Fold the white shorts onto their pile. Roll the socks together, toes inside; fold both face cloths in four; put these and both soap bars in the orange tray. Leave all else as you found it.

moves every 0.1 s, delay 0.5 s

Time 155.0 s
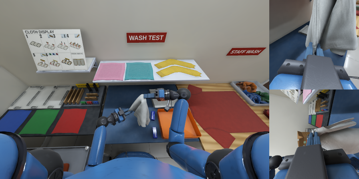C550 R512626340409536519540587529004e554654267 L490668336578533553551517415014e441655225 E500550

L500500500500500500493
L499499500500500500493
hold
hold
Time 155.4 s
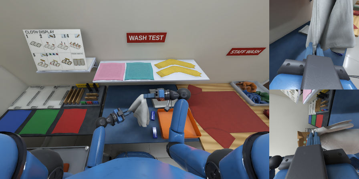C550 R512626340409536519540587529004e554654267 L489667335578533553551517415014e441655224 E500550

hold
hold
hold
hold
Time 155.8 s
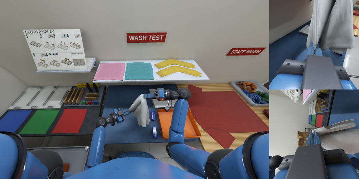C550 R512626340409536519540587529004e554654267 L488667335578533553551517415008e442655224 E500550

hold
hold
hold
hold
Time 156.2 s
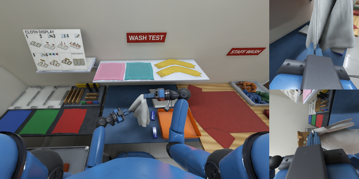C550 R512626340409536519540587529004e554654267 L488667335578533553551517415008e442655224 E500550

hold
hold
hold
hold
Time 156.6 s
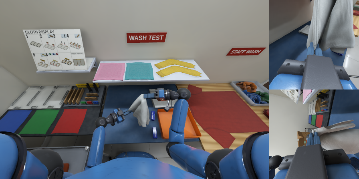C550 R512626340409536519540587529004e554654267 L488667335578533553551517415008e442655224 E500550

hold
hold
hold
hold
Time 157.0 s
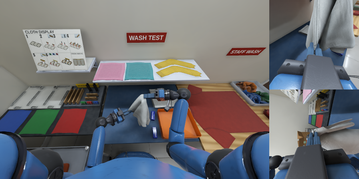C550 R512626340409536519540587529004e554654267 L488667335578533553551517415008e442655224 E500550

hold
hold
hold
hold
hold
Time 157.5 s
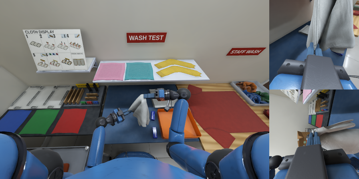C550 R512626340409536519540587529004e554654267 L488667335578533553551517415008e442655224 E500550

hold
hold
hold
hold
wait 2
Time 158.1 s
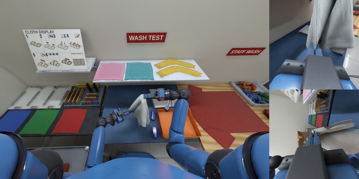C550 R512626340409536519540587529004e554654267 L488667335578533553551517415008e442655224 E500550

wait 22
L500500499500500500539
hold
hold
hold
hold
hold
hold
hold
hold
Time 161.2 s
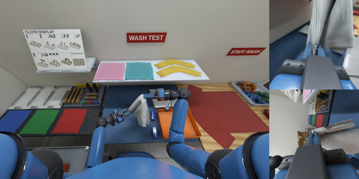C550 R512626340409536519540587529004e554654267 L488667335578533553551517415028e442655224 E500550

hold
hold
hold
hold
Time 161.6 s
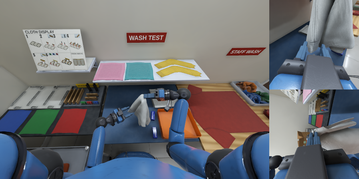C550 R512626340409536519540587529004e554654267 L488667335578533553551517415047e442655224 E500550

hold
hold
hold
hold
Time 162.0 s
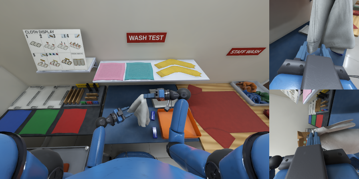C550 R512626340409536519540587529004e554654267 L488667335578533553551517415047e442655224 E500550

hold
hold
hold
hold
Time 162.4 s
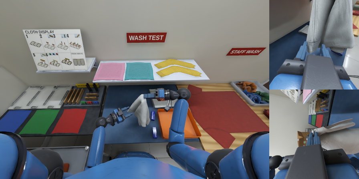C550 R512626340409536519540587529004e554654267 L488667335578533553551517415047e442655224 E500550

hold
hold
hold
hold
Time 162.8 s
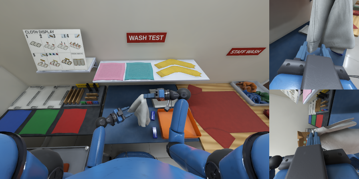C550 R512626340409536519540587529004e554654267 L488667335578533553551517415047e442655224 E500550

hold
hold
hold
hold
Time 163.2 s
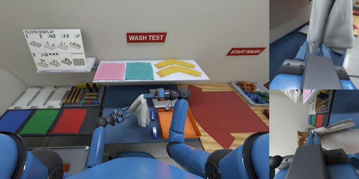C550 R512626340409536519540587529004e554654267 L488667335578533553551517415047e442655224 E500550

hold
hold
hold
hold
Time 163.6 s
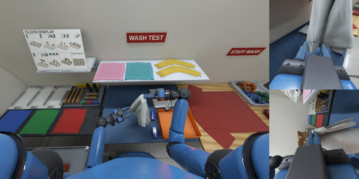C550 R512626340409536519540587529004e554654267 L488667335578533553551517415047e442655224 E500550

hold
hold
hold
hold
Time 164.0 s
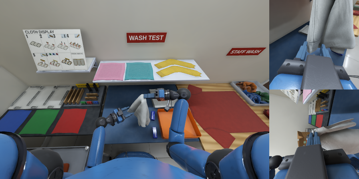C550 R512626340409536519540587529004e554654267 L488667335578533553551517415047e442655224 E500550

hold
hold
hold
hold
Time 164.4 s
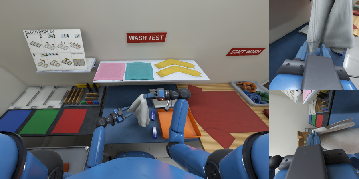C550 R512626340409536519540587529004e554654267 L488667335578533553551517415047e442655224 E500550

hold
hold
hold
hold
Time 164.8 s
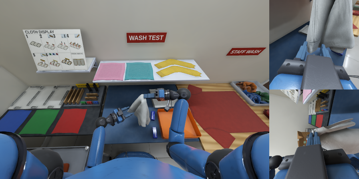C550 R512626340409536519540587529004e554654267 L488667335578533553551517415047e442655224 E500550

hold
hold
hold
L502501504500500500495
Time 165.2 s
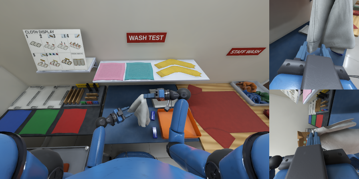C550 R512626340409536519540587529004e554654267 L488667335578533553551517415047e442655224 E500550

L503502508500500500460
L502501506500500500460
L501501501500500500460
L500500499500500500490
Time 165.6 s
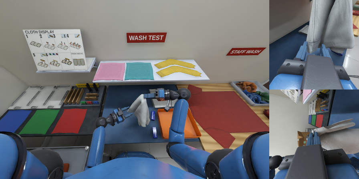C550 R512626340409536519540587529004e554654267 L488667335578533553551517415047e442655224 E500550

L500499499500500500492
L500499499500500500495
L500500500500500500494
L500500500500500500490
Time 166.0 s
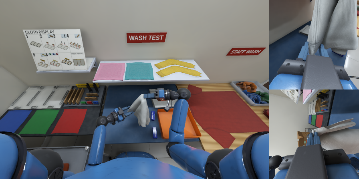C550 R512626340409536519540587529004e554654267 L489668337578533553551517415031e441655226 E500550

L500500500500500500491
L500500499500500500494
L500499499500500500494
L500499500500500500495
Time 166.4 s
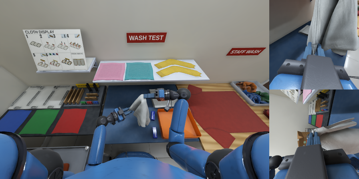C550 R512626340409536519540587529004e554654267 L489668337578533553551517415021e441655226 E500550

hold
hold
hold
hold
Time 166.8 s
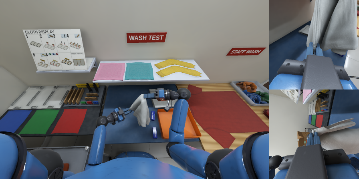C550 R512626340409536519540587529004e554654267 L489668337578533553551517415011e441655226 E500550

hold
hold
hold
hold
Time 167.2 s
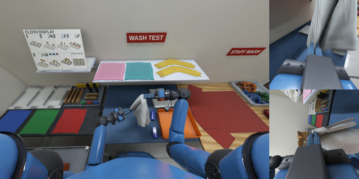C550 R512626340409536519540587529004e554654267 L489668337578533553551517415007e441655226 E500550

hold
hold
hold
hold
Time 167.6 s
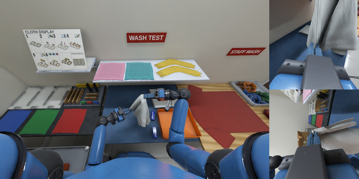C550 R512626340409536519540587529004e554654267 L489668337578533553551517415007e441655226 E500550

hold
hold
hold
hold
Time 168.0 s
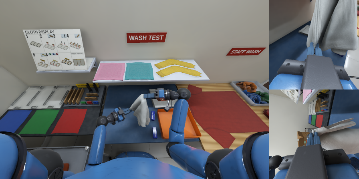C550 R512626340409536519540587529004e554654267 L489668337578533553551517415007e441655226 E500550

hold
hold
hold
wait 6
R500499500
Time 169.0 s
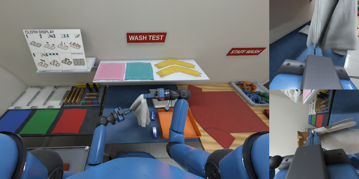C550 R512626340409536519540587529004e554654267 L489668337578533553551517415007e441655226 E500550

R500499502 L500500502 B498500500
R500499504 L500500504 B496500500
R500499506 L500499506 B493500500
R500499508 L500499508 B491500500
R501498509 L499500510 B489500500
R501498511 L499500511 B488500500
R500499513 L500499513 B486500501
R500499514 L500500514 B485500501
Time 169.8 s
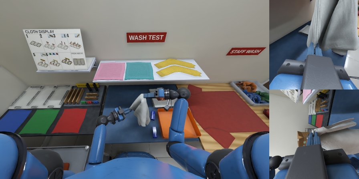C550 R512626341409536519540587529004e554654267 L489668338578534553551517415007e441655227 E500550

R500499514 L500499514 B485500500
R500498514 L500499514 B486500500
R500499514 L500500514 B486500500
R500499514 L500500514 B487500500
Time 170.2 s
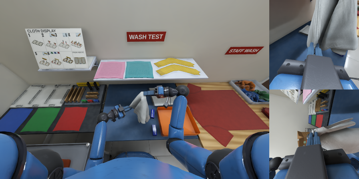C550 R513626346409536519540587529004e555653272 L489668344578533553551517415007e442656233 E500550

R500499512 L500500512 B488500500
R500499510 L500500510 B489500500
R500499509 L499500508 B491500500
R500499506 L499499506 B493500500
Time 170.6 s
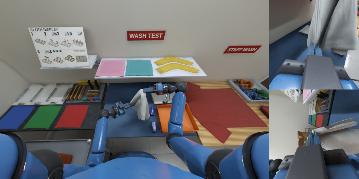C550 R513626353408535519540587529004e555651278 L489668351578533553551517415007e442657240 E500550

R500499504 L500499505 B496500501
hold
hold
hold
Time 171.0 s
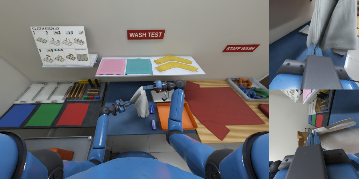C550 R512626358409536519540587529004e556649281 L489668356578533553551517415007e442657245 E500550

hold
R501499499
hold
hold
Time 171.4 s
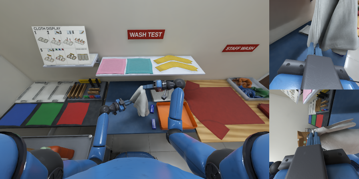C550 R512626360409536519540587529004e556649283 L489668357578533553551517415007e442657247 E500550

hold
hold
L496498500501499502500
L491496499501497505500
